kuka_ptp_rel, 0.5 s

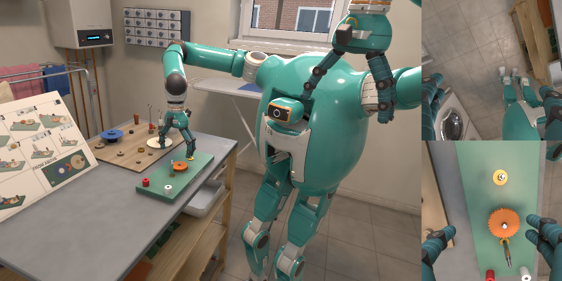R joints 86 75 -81 117 92 -77 -52, 407 -246 92, 1 1 -100, -38 93 1, 96, tips 0 -59 146, 12 55 147, -12 55 147. L joints 116 79 -66 96 118 -115 141, 395 279 405, 0 0 -100, 0 -100 0, 126, tips 0 75 145, 12 -74 147, -12 -74 147. Torso joints 480. Base. Camera 899 482 540, -61 -67 -42, -76 65 5

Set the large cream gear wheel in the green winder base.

R: PTP_REL {A1 -3.58, A2 10.54, A3 0.74, A4 2.09, A5 1.06, A6 1.74, A7 -2.40}
R: GRIP(59.8)
R: SET_thumb({thumb_x 0.0, thumb_y 11.9, thumb_z -1.5})
R: SET_index({index_x 0.0, index_y -19.0, index_z -16.0})
R: SET_middle({middle_x 0.0, middle_y -19.4, middle_z -16.0})
